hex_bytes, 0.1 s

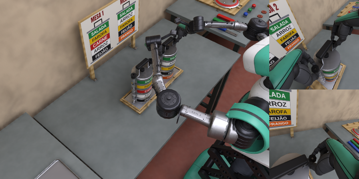R 232 963 1182, -34 94 -2, -3 1 100, 10, tips 15 30 124, 16 63 125, 6 45 62, -10 43 56, -22 42 50. L 139 963 1076, 34 94 9, 28 -1 -96, 10, tips 13 -30 124, 16 -64 125, 7 -45 62, -10 -43 56, -22 -42 51. Base. Camera 1201, 0 76 65, 100 0 0

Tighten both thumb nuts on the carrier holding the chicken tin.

800800800800800800FFF7B571F8677DC8C7860800800800800800800800800800800800800800800800FFF7CD8DB85A7D9727866800800800800800800800800800800800800
